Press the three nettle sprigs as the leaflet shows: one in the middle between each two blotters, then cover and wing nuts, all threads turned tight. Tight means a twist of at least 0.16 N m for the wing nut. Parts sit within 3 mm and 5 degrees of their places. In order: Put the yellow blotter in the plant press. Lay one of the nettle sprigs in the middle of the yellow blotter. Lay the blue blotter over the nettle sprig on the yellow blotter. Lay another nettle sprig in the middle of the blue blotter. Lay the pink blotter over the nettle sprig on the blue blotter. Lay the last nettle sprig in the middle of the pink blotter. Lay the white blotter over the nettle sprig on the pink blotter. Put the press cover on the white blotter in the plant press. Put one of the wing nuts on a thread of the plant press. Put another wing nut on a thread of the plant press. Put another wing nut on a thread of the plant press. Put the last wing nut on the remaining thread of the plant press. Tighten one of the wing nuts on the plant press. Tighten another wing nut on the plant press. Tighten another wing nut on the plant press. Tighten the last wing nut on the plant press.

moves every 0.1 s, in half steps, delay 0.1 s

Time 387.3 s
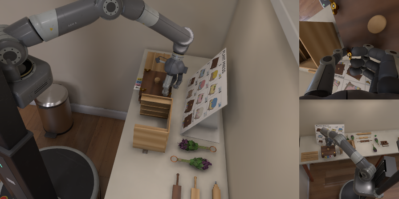C546 R541726487484592465544538582007t500484681i530514632m500514632r470514633e468617487

R483500509
R483500480
R487498466t500533479
R494478471t500528479
R502448486
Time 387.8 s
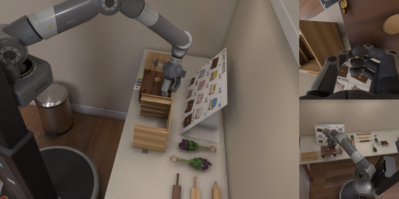C546 R538727480483593468543537582000t500511669i530514632m500514632r470514633e468611484

R493430495502494498500t500515487
R475434494504480497500t500500501
R458448492504468497500t500488510
R449466499502464498500t500485512
R443484510500464498500t500485511
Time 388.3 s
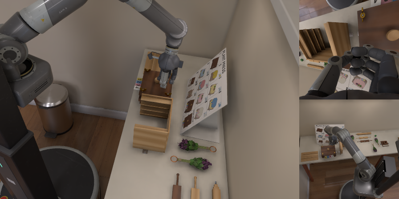C546 R532711478491594468529533590000t500519663i530514632m500514632r470514633e460593481

R440500515498464498500t500485509
R438510519498464500500t500488508
R439518523498464502500
R441524523496464503500t500495503
R445528522494464503500
